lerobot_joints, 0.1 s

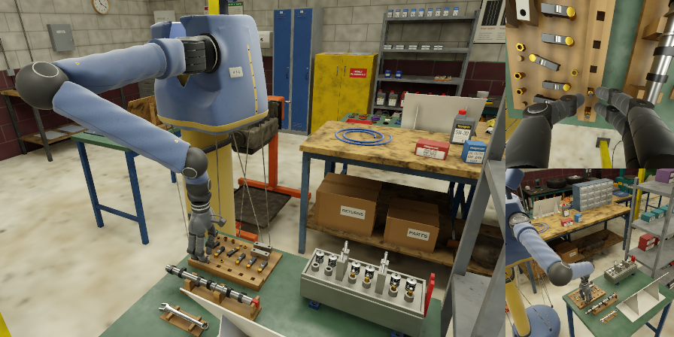R joints 89 84 -127 124 -57 -20 -161, 413 -524 51, 0 1 -100, 27 -96 -1, 16, tips 0 -20 177, 15 18 178, -15 18 178. Torso joints 887. Camera 1124 -1098 763, -59 70 -41, 77 64 -2
{"j1.pos": 89.0, "j2.pos": 83.5, "j3.pos": -127.1, "j4.pos": 124.4, "j5.pos": -56.9, "j6.pos": -20.5, "j7.pos": -160.8, "grip.pos": 10, "thumb_x.pos": 0.0, "thumb_y.pos": -19.9, "thumb_z.pos": 176.5, "index_x.pos": 15.2, "index_y.pos": 18.3, "index_z.pos": 178.0, "middle_x.pos": -15.2, "middle_y.pos": 18.1, "middle_z.pos": 177.9, "t1.pos": 887.3}

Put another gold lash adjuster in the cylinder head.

{"j1.pos": 83.6, "j2.pos": 83.1, "j3.pos": -123.0, "j4.pos": 123.6, "j5.pos": -55.9, "j6.pos": -21.2, "j7.pos": -161.7, "grip.pos": 10, "thumb_x.pos": 0.0, "thumb_y.pos": -20.0, "thumb_z.pos": 176.5, "index_x.pos": 15.2, "index_y.pos": 18.0, "index_z.pos": 178.0, "middle_x.pos": -15.2, "middle_y.pos": 17.4, "middle_z.pos": 177.9, "t1.pos": 888.0}
